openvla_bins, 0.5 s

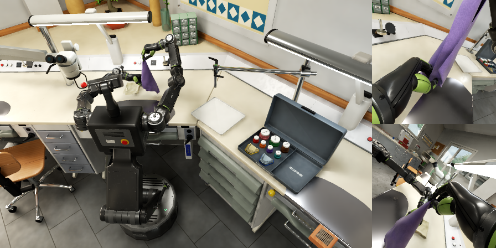R -278 -443 1705, -45 65 61, -89 -27 -37, 0, tips 17 55 118, 25 57 126, 5 44 119, -10 43 56, -22 42 51. L -308 -281 1838, 62 78 -8, -72 53 -46, 0, tips 16 -46 120, 23 -56 124, 6 -53 123, -10 -40 61, -21 -41 55. Base. Camera 1235, -6 -70 -71

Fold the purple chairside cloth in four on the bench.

128 128 128 128 128 128 0 128 128 128 128 128 128 128 128 128 128 128 128 128 128 128 128 128 128 128 128 128 0 129 122 124 127 132 127 128 131 126 128 127 126 128 127 126 128 128 128
